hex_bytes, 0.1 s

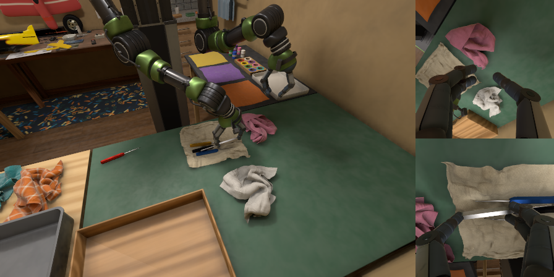R 67 559 561, 0 100 0, -95 0 -30, 76, tips 0 -47 145, 12 50 147, -12 44 147. L 238 378 629, 0 100 0, 85 0 -52, 28, tips 0 23 145, 12 -22 146, -12 -22 147. Base. Camera 600, -3 70 72, 100 4 0

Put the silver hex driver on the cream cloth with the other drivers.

7FF80180D7FE7FD81D833800800800800800800800800800800800800800800800C60800800800800800800800800800800800800
